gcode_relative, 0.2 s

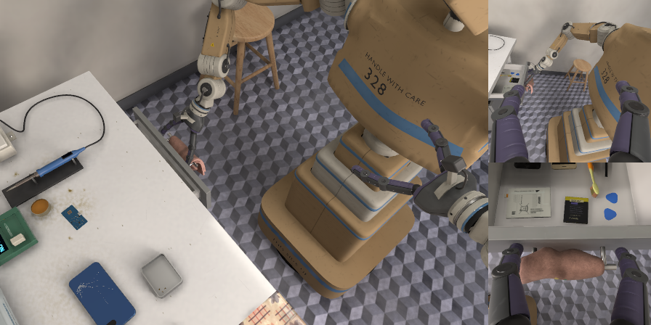R 454 -444 71, 60 -4 -80, -6 -100 1, 126, tips 0 -75 146, 0 75 146. L 318 99 569, -26 -92 -31, -94 16 30, 126, tips 0 75 146, 0 -74 147. Camera 777 186 1097, -38 -37 -85, -76 65 6

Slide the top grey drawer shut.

T1 G91 G1 X35.2 Y0.7 Z0.4 A-0.2 B-5.9 C-3.0 S126.1
